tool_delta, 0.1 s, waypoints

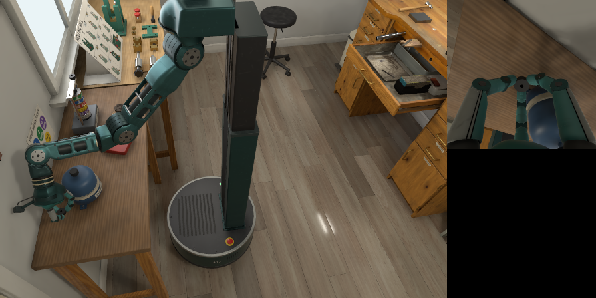R -546 979 518, -2 100 0, -20 0 98, 21, tips 0 -19 151, 17 10 152, -16 9 152. Base. Camera 1048, 2 77 64, 100 -2 0

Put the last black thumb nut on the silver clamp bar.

R481523457499503511486t500513494i482489489m517490490 B500500500
